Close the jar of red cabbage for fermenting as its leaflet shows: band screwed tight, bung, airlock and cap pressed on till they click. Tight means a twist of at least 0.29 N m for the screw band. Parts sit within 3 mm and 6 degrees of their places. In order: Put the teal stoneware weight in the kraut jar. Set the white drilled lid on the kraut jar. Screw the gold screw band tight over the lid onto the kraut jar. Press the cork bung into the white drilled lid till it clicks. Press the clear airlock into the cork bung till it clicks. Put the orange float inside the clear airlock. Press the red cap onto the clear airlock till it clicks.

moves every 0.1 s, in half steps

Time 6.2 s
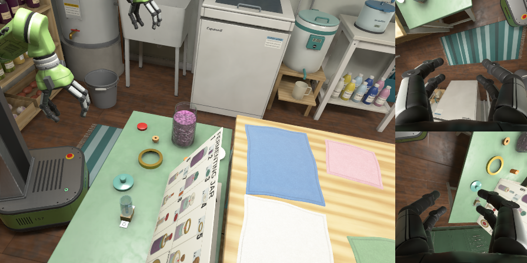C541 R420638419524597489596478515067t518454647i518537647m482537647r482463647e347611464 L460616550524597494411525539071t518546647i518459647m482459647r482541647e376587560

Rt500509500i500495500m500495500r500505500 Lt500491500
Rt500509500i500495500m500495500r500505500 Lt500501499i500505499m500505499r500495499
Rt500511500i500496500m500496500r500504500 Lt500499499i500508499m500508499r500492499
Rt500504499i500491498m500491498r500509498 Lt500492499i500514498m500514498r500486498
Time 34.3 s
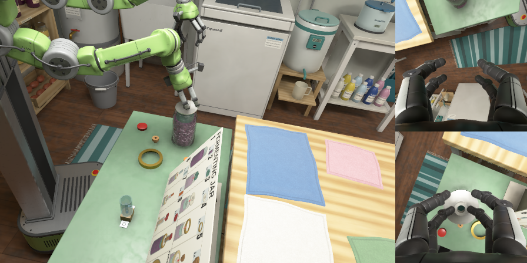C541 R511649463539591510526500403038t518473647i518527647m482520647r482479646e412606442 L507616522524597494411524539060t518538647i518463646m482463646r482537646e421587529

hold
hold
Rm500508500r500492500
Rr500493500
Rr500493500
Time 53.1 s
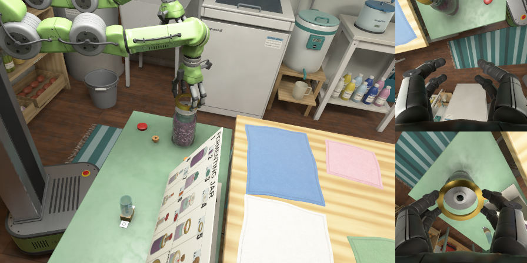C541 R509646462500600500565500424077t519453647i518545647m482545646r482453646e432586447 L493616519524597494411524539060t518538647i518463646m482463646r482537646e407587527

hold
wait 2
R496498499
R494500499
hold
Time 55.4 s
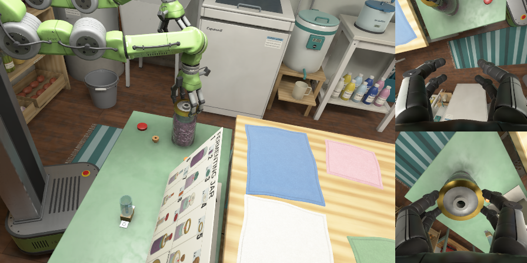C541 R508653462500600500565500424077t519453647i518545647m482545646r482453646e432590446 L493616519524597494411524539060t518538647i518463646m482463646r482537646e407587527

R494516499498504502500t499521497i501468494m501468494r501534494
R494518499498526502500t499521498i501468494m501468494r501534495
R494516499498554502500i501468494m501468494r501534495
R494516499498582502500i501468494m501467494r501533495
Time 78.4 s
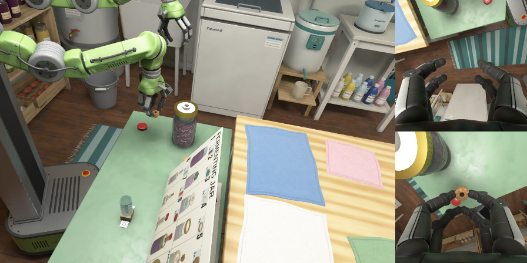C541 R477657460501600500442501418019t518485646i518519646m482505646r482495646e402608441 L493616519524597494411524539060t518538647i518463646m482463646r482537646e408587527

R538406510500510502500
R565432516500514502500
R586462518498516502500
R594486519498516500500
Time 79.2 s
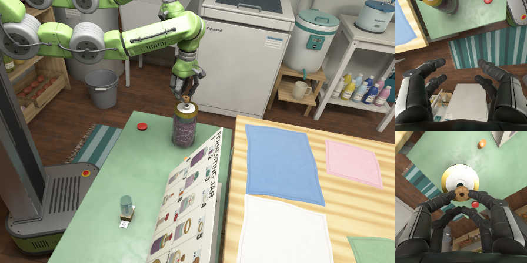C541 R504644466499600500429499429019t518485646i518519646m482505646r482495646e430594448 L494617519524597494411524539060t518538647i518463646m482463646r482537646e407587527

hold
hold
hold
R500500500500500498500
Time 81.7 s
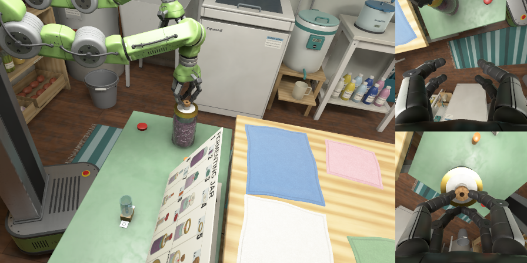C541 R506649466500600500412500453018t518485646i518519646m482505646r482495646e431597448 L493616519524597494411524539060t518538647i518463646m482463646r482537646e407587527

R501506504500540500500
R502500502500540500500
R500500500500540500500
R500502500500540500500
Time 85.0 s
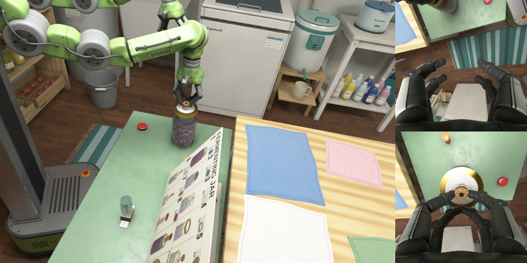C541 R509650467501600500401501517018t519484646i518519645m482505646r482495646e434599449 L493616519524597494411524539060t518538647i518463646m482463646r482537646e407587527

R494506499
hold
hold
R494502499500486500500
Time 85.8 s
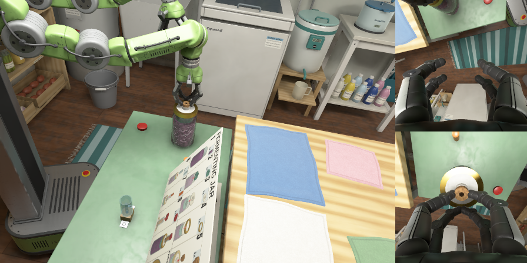C541 R508650467500600500400500493018t519484646i518519646m482505646r482495646e433599449 L493616519524597494411524539060t518538647i518463646m482463646r482537646e407587527

R492498499500468500500
R492498499500468500500
R494498499500472500500
R498498500500496500500
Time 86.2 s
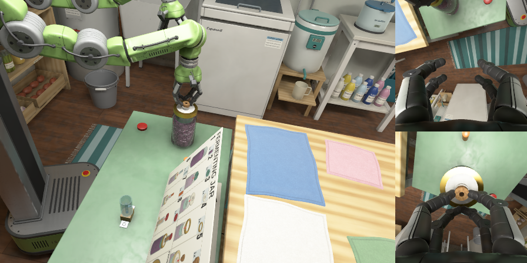C541 R507650467500600500404500473018t519484646i518519646m482505646r482495646e432599448 L493616519524597494411524539060t518538647i518463646m482463646r482537646e407587527

R502498500500522500500
R504498501500536500500
R504498501500540500500
R504498501500540500500
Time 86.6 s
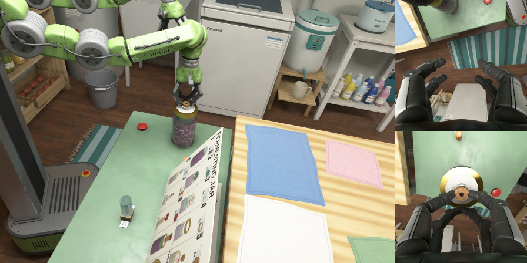C541 R508650467500600500401500489018t519484646i518519646m482505646r482495646e433599449 L493616519524597494411524539060t518538647i518463646m482463646r482537646e407587527

R504498499500538500500
R500498500500524500500
hold
hold
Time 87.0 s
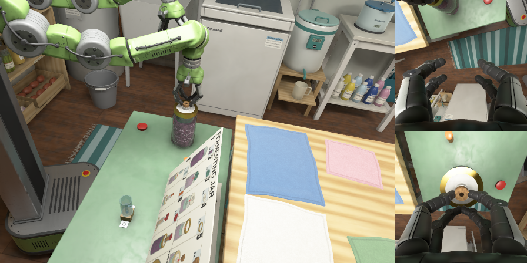C541 R509650467500600500401500510019t518484646i518519646m482505646r482495646e434599449 L493616519524597494411524539060t518538647i518463646m482463646r482537646e407587527

Rt500517492i500476490m500477487r500522487
Rt500506498i500491498m500492497r500508497
Rt500499500i500501500m500501500r500499500
R498498500500502500500t500499500i500501500r500499500
Rt500499499i500501499m500501499r500499499
Rt500498500i500502500m500502500r500498500
Rt500495500i500505500m500507500r500493500
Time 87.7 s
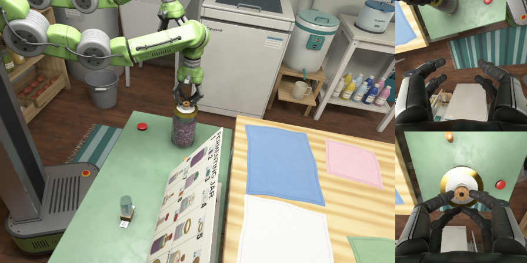C541 R509650467500600500401500511024t518481646i518522646m482508646r482492646e434599449 L493616519524597494411524539060t518538647i518463646m482463646r482537646e407587527

Rt500490500i500512500m500517500r500483500
R496498501t500493500i500509500m500516500r500484500
Rt500498500i500504500
Ri500498500
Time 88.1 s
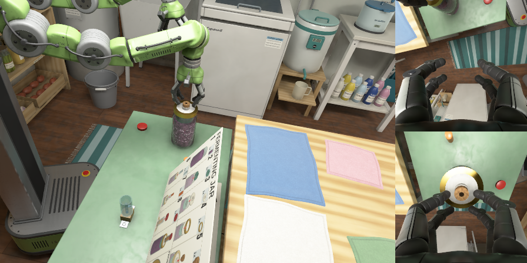C541 R509650467500600500401500511042t518473646i518531646m482524646r482476646e434599449 L493616519524597494411524539060t518538647i518463646m482463646r482537646e407587527

Ri500496500
Ri500496500m500501500
hold
hold
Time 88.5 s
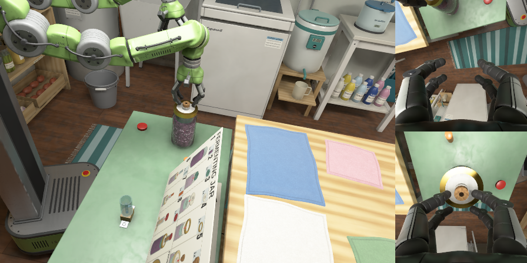C541 R509650467500600500401500511037t518474647i518527646m482525646r482475646e434599449 L493616519524597494411524539060t518538647i518463646m482463646r482537646e407587527

R496476499499496496500t500494500i500505500m500507500r500493500
R492456491501490492500t500490500i500509500m500510500r500489500
R480452467502482488500
R468462438501476484500m500505500
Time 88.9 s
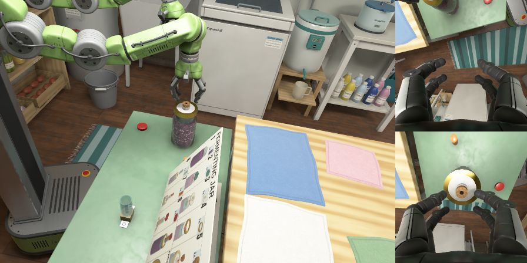C541 R507643464505600501400505504052t518466647i518534646m482534646r482466646e430599447 L493617519524597494411524539060t518538647i518463646m482463646r482537646e407587527

R458488418499472482500
R454514404495470483500
R453528400491470485500
R456530402490470489500
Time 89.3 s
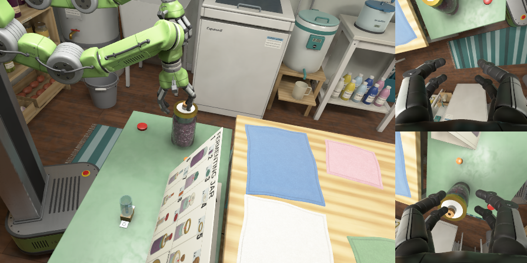C541 R500643447517599502403517486055t518464646i518535646m482535646r482464646e415608438 L493616519524597494411524539060t518538647i518463646m482463646r482537646e407587527

R456530406489470496500
R456530406488472500500
R456530404488472502500
R456528404488472502500
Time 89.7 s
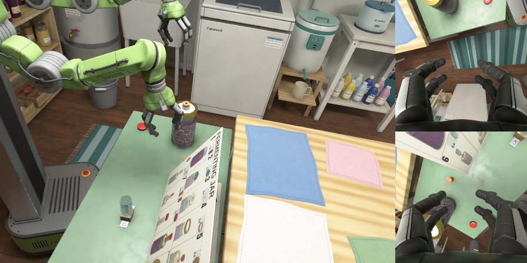C541 R490651424520598499410518461055t518464646i518535646m482535646r482464646e404612432 L493616519524597494411524539060t518538647i518463646m482463646r482537646e408587527

R456526404488472502500
R456528404488472504500
R456528404489470506500
R456528406489470510500
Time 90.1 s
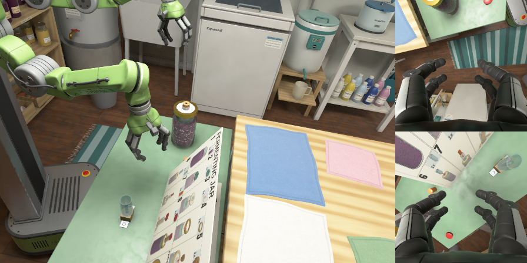C541 R482657403519598496420513441055t518464646i518535646m482535646r482464646e398614428 L493616519524597494411524539060t518538647i518463646m482463646r482537646e408587527

R458528406492472513500
R458526406497472519500
R459526407501472520500
R462522415505474517500
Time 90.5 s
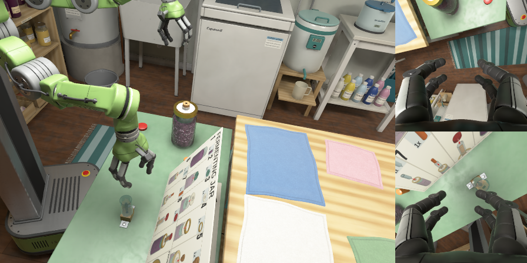C541 R474662385509599496432504427055t518464646i518535646m482536646r482464646e401612421 L493616519524597494411524539060t518538647i518463646m482463646r482537646e408587527

R471518434504480513500
R478510455504486510500
R486504478501492504500
hold
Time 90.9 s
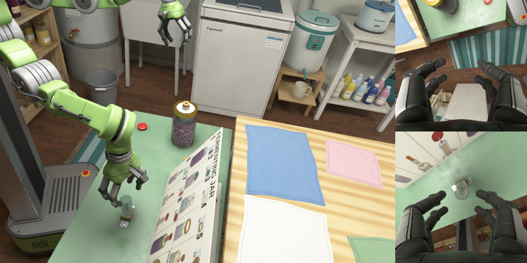C541 R469666372500600501442501419055t518464646i518535646m482536646r482464646e405609415 L493616519524597494411524539060t518538647i518463646m482463646r482537646e408587527

hold
hold
hold
hold
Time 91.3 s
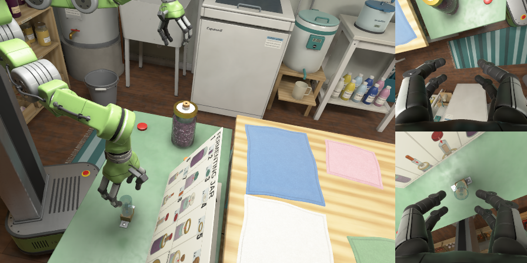C541 R468666372501600500442501418055t518464646i518535646m482536646r482464646e404609416 L493616519524597494411524539060t518538647i518463646m482463646r482537646e408587527

R500512500t500505500i500495500m500495500r500505500
R502530498t500510500i500490500m500490500r500510500
R500548498t500504500i500494500m500494500r500506500
R498560500t500501500i500500501m500499500r500501500
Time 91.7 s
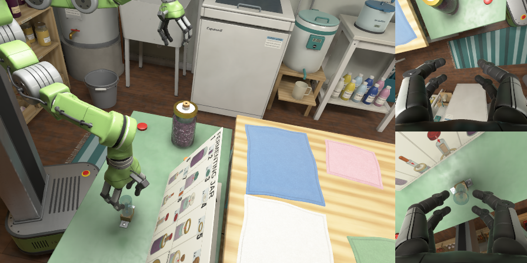C541 R469672371500600500442500418041t518471647i518529646m482529646r482471646e405611415 L493616519524597494411524539060t518538647i518463646m482463646r482537646e408587527

R498562502498500500500t500503500i500497500m500497500r500503500
R498556502t500506499i500493499m500493499r500507499
R496542503t500502500i500498500m500498500r500501500
R496526503t500502500i500497500m500497500r500503500
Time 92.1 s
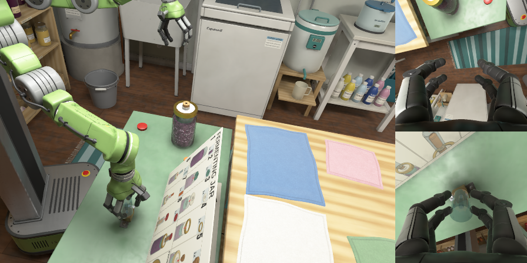C541 R469684371499600500442500418034t518475646i518525646m482525646r482475646e406614415 L493616519524597494411524539060t518538647i518463646m482463646r482537646e407587527

R498512500t500499501i500501501m500501501r500500501
R498502500
Ri500501500m500501500
hold
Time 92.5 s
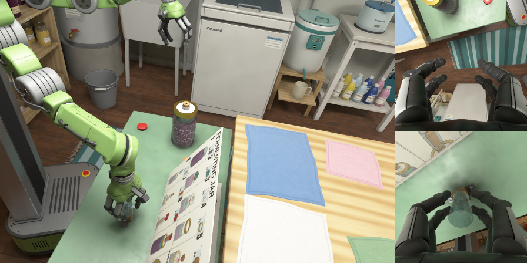C541 R469686371500600500442500418036t518474647i518526647m482525646r482475647e405615415 L493616519524597494411524539060t518538647i518463646m482463646r482537646e407587527

hold
Rt500506500i500495500m500495500r500505500
hold
Rt500506500i500495500m500495500r500506500
Rt500506500i500495500m500495500r500506500
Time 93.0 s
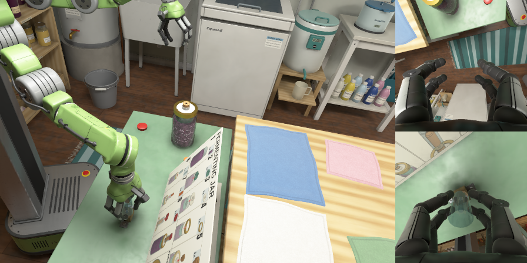C541 R469686371500600500442500418024t518481647i518521647m482520646r482480647e405615415 L493616519524597494411524539060t518538647i518463646m482463646r482537646e408587527

Rt500506500i500495500m500495500r500505500
Rt500506500i500495500m500495500r500506500
Rt500506500i500495500m500495500r500506500
Rt500502499i500499500m500499500r500502499
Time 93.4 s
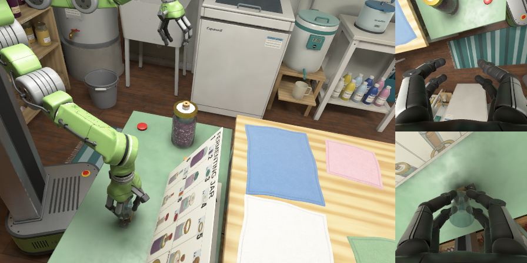C541 R469686371500600500442500418015t518486648i518517647m482517647r482484647e405615415 L493616519524597494411524539060t518538647i518463646m482463646r482537646e408587527

Rt500507497i500492497m500492497r500508497
Rt500511494i500484493m500484493r500515493
Rt500515494i500479491m500479491r500520491
hold
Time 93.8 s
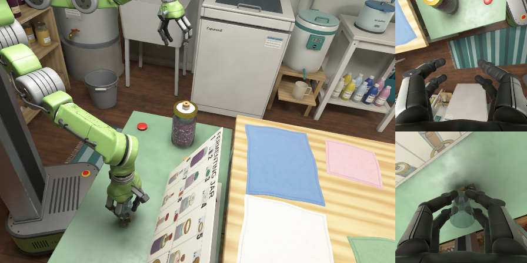C541 R469686371500600500442500418010t518488646i518515646m482515646r482486646e405615415 L493616519524597494411524539060t518538647i518463646m482463646r482537646e408587527

Ri500482492
Rt500512494i500482492m500482492
hold
hold
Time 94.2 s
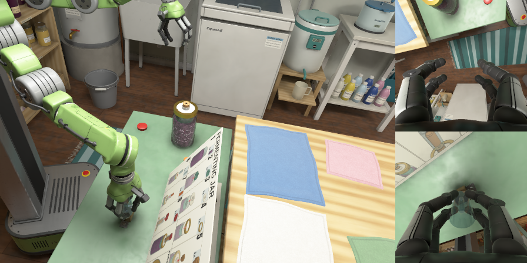C541 R469686371500600500442500418010t519488646i518515646m482514646r482486646e405615415 L493616519524597494411524539060t518538647i518463646m482463646r482537646e407587527

R498476502
R498452502
R501428508500492500500
R503414520502484500500
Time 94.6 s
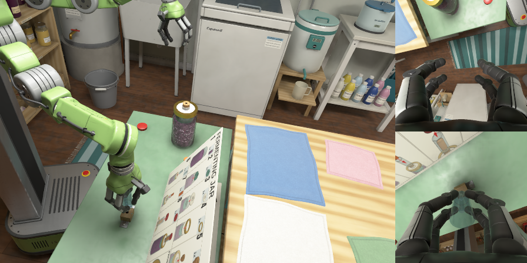C541 R469675372501600499445500416010t519488646i518515646m482514646r482486646e405613416 L493616519524597494411524539060t518538647i518463646m482463646r482537646e408587527

R515410540500478500500
R524420561500476502500
R531438580500476502500
R537454589502476502500
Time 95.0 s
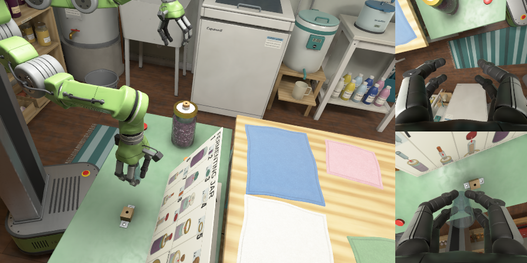C541 R475660386501600499460500408010t519488646i518515646m482514646r482486646e406608420 L493616519524597494411524539060t518538647i518463646m482463646r482537646e408587527

R540464595502476502500
R540466595502478502500
R538468597502476500500
R538466595500476500500
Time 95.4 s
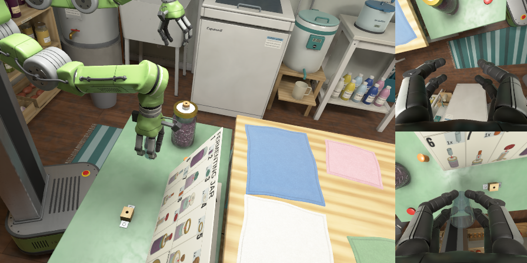C541 R484654406500600500477500403010t519488646i518515646m482514646r482486646e409605425 L493616519524597494411524539060t518538647i518463646m482463646r482537646e408587527

R538466595500476500500
R538466595502478500500
R538468595502478500500
R538466595502476500500
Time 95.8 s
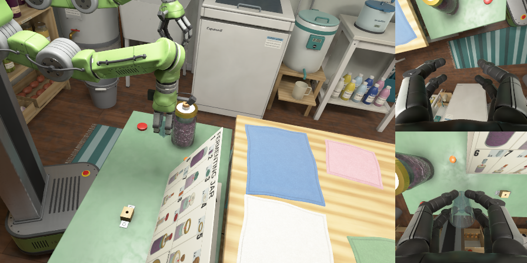C541 R492647426499600499493499400010t519488646i518515646m482514646r482486646e416600431 L493616519524597494411524539060t518538647i518463646m482463646r482537646e407587527

R538466595502476500500
R538466595502476498500
R538468595502476498500t499511495i501481491m501482492r501519491
R536468593502478500500i501481491m501482492r501519491
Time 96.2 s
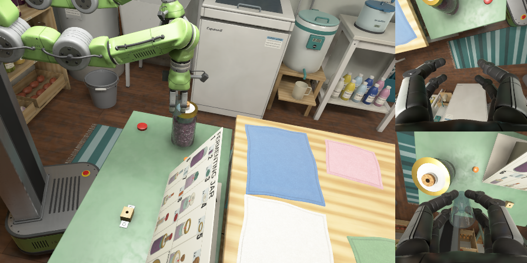C541 R501641446500600500511500401010t519488646i518514646m482514646r482486646e424594438 L493616519524597494411524539060t518538647i518463646m482463646r482537646e407587527

R535468590500478500500i501481492m501482492r501519491
R532470582500480498500i501482492m501482492r501519492
R524482561502484498500i501482492m501482492r501519492
R514494538502490498500i501482492m501482492r501519492
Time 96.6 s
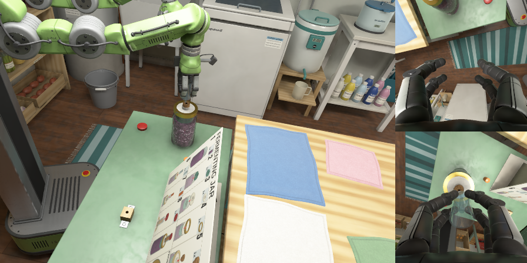C541 R507636461499600500524500403010t519488646i518514646m482514646r482486646e432588446 L493617519524597494411524539060t518538647i518463646m482463646r482537646e407587527

R505500517i501482492m501482492r501519491
Ri501482492m501482492r501519491
R496498499i501482492m501482492r501519491
Ri501482492m501482492r501519492
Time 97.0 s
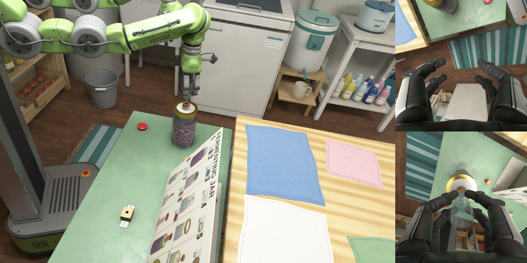C541 R508636462500600500525500403010t519488646i518514646m482514646r482486646e433588447 L493616519524597494411524539060t518538647i518463646m482463646r482537646e407587527

Ri501482492m501482492r501519492
Ri502482492m502482492r502519492
Ri502482492m502482492r502519491
Ri502482492m502482492r502519491
Ri502482492m502482492r502519491
Ri502482492m502482492r502519492
Ri502482492m502482492r502519492
Ri502482492m502482492r502519492
Ri502482492m502482492r502519492
Ri502482492m502482492r502519492
Ri502482492m502482492r502519492
Ri502482492m502482492r502519492
Ri502482492m502482492r502519492
Ri502482492m502482492r502519492
Ri502482492m502482492r502519492
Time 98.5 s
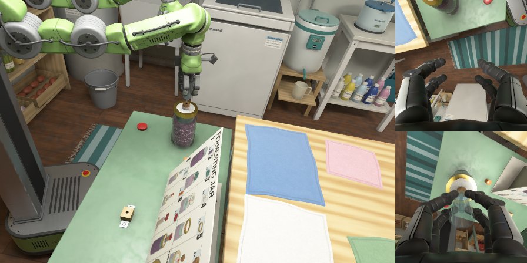C541 R508636462500600500525500403010t519488646i518514646m482514646r482486646e433588447 L493616519524597494411524539060t518538647i518463646m482463646r482537646e407587527

R498500498i502482492m502482492r502519492
R498502498i502482492m502482492r502519492
R498504500i502482492m502482492r502519492
R498506500i502482492m502482492r502519492
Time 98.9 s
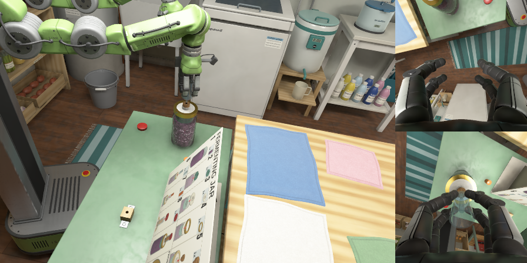C541 R508637462500600500525500403010t519488646i518514646m482514646r482486646e433589447 L493616519524597494411524539060t518538647i518463646m482463646r482537646e407587527

R496508501t499511496i502482492m502482492r502519492
R496510501i502482492m502482492r502519491
R496510501i502482492m502482492r502519491
R498508500i502482492m502482492r502519491
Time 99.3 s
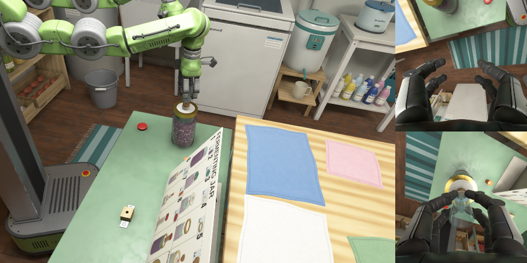C541 R508640462500600500525500403010t518488647i518514646m482514646r482486646e433590447 L493616519524597494411524539060t518538647i518463646m482463646r482537646e407587527

R498510500t499512495i502482492m502482492r502519491
R496510501i502482492m502482492r502519491
R496510501i502482492m502482492r502519491
R496510501i502482492m502482492r502519492
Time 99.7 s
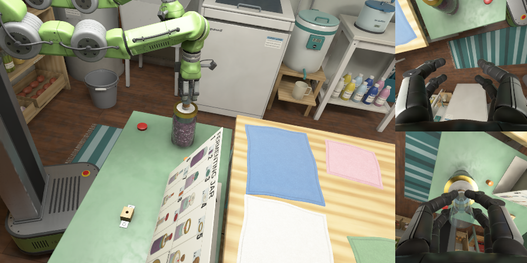C541 R508642462500600500525500403010t518488647i518514646m482514646r482486646e433591447 L493616519524597494411524539060t518538647i518463646m482463646r482537646e407587527

R498510500i502482492m502482492r502519492
R498510500i502482492m502482492r502519492
R496508501i502482492m502482492r502519491
R498498500i502482492m502482492r502519491
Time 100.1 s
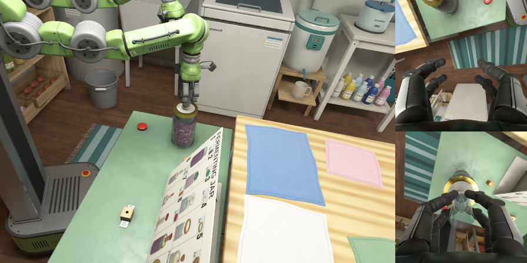C541 R508644462500600500525500403010t518488646i518514646m482514646r482486646e432592447 L493616519524597494411524539060t518538647i518463646m482463646r482537646e407587527

R498498500i502482492m502482492r502519491
Ri502482492m502482492r502519492
Ri502482492m502482492r502519492
R496498501i502482492m502482492r502519492
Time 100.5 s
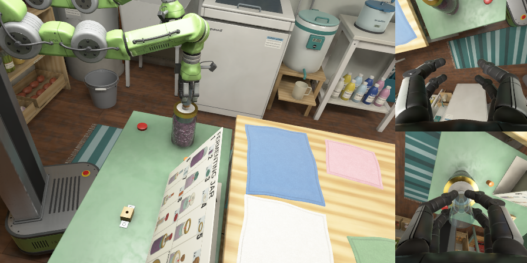C541 R508643462500600500525500403010t518488647i518514646m482514646r482486646e433592447 L493616519524597494411524539060t518538647i518463646m482463646r482537646e407587527

Ri502482492m502482492r502519492
Ri503482492m503482492r503519491
R496502499i503482492m503482492r503519491
R494506499500500502500i503482492m503482492r503519491
R494510499i503482492m503482492r503519492
R494514499i503482492m503482492r503519492
R492518499499500504500i503482492m503482492r503519492
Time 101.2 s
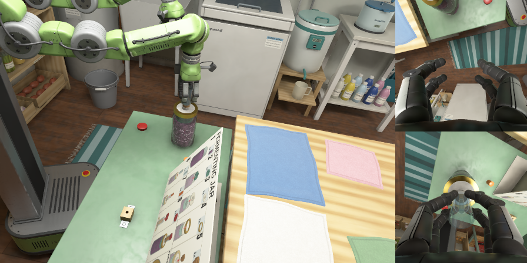C541 R508644462500600500525500403010t518488646i518514645m482514645r482486646e433592446 L493616519524597494411524539060t518538647i518463646m482463646r482537646e407587527

R492522499i503482493m503482493r503519492
R492526499i503483493m503482493r503519492
R489530498499500504500t500513494
R500500500500500500500
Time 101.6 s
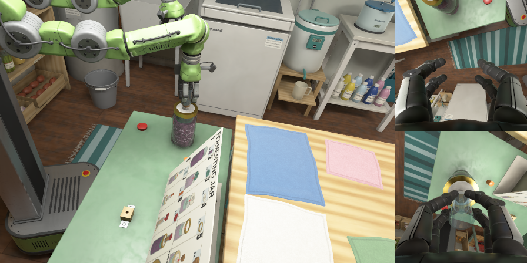C541 R508644462499600499525500403009t519488646i518514645m482514645r482487646e433592447 L493616519524597494411524539060t518538647i518463646m482463646r482537646e408587527

R498498500500500502500
hold
hold
hold
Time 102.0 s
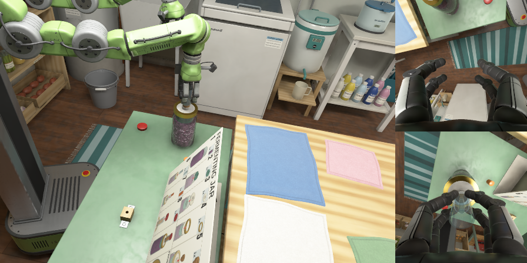C541 R508644462499600500525500403010t519489646i518514645m482514646r482486646e433591447 L493617519524597494411524539060t518538647i518463646m482463646r482537646e407587527

hold
R498502498500500502500t499511495i500484493m500484493r500517493
R496502499t500505498i500492497m500492497r500508497
R496500499500500502500t500499500i500500501m500500501r500500501
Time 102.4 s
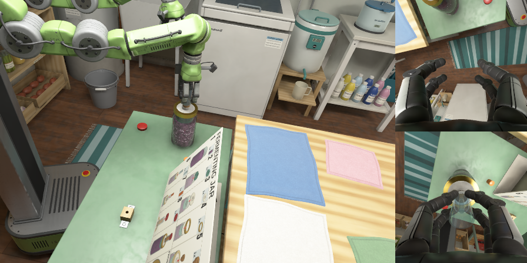C541 R508644462498600500525500403010t519488646i518515646m482514646r482486646e434591447 L493616519524597494411524539060t518538647i518463646m482463646r482537646e407587527

Ri500501500m500501500r500499500
R496502501t500499500i500501500m500501500r500499500
Rt500499499i500502499m500502499r500499499
Rt500497500i500504500m500504500r500497500
Rt499488500i500511500m500511500r500489499
